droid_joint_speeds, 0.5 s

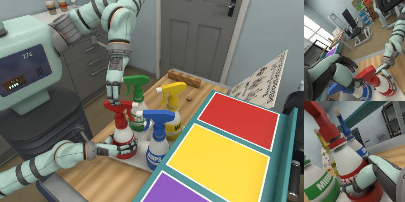R joints 34 23 -48 103 19 -26 110, 472 93 71, 2 97 -24, 100 -1 1, 66, tips 18 3 104, 22 81 105, 7 80 105. L joints 117 69 -91 111 124 -55 24, 476 82 276, -1 1 -100, -55 84 1, 31, tips 15 -19 104, 20 -64 106, 5 -61 105. Torso joints 229. Base. Camera 792 -188 607, -44 61 -66, 82 57 -2

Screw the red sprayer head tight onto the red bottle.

[0.00, 0.00, 0.00, 0.00, 0.00, 0.00, 0.00, 0.37, 0.000, 0.000, 0.000, 0.000, 0.000, 0.000, 0.000, 0.000, 0.000, 0.84, -0.54, -0.74, 0.15, -0.36, -0.74, 3.19, 0.28, -0.002, 0.018, 0.001, 0.000, -0.013, 0.000, 0.000, -0.016, 0.000, 0.001, 0.000, 0.000, 0.000]
